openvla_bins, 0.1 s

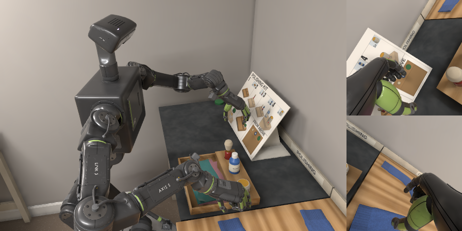R 204 295 925, 32 82 47, 95 -26 -19, 41, tips 15 8 124, 15 85 125, 7 44 74, -10 40 66, -21 39 59. L 284 22 1308, 9 81 58, -94 -12 31, 64, tips 15 -7 125, 21 -86 125, 4 -86 125, -13 -87 122, -27 -89 109. Base. Camera 880, -7 -86 -51

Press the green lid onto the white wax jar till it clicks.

128 128 128 128 128 128 110 128 128 128 128 128 128 128 128 128 128 128 128 128 128 128 130 118 145 129 125 125 175 128 129 128 128 127 128 128 127 128 128 128 128 128 128 128 128 128 128
